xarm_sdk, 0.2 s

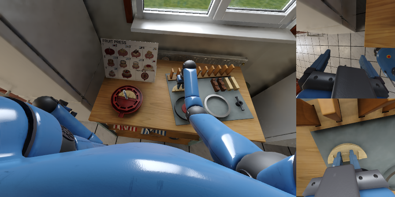R 630 -182 37, 0 -1 -100, 22 -98 1, 26. L 286 511 168, 23 33 -92, -21 -90 -38, 94. Base. Camera 95 8 785, 47 6 -88, 12 -99 0
right.set_servo_cartesian([630.2, -181.7, 36.8, 179.6, -0.2, 12.5])
right.set_gripper_position(232)
left.set_servo_cartesian([286.4, 511.3, 167.6, -157.5, -7.8, -16.5])
left.set_gripper_position(850)
base.move(0.0, 0.0, 0.0)

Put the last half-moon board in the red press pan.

right.set_servo_cartesian([630.4, -181.6, 44.4, 179.6, -0.2, 12.5])
right.set_gripper_position(0)
base.move(0.0, 0.1, 0.0)
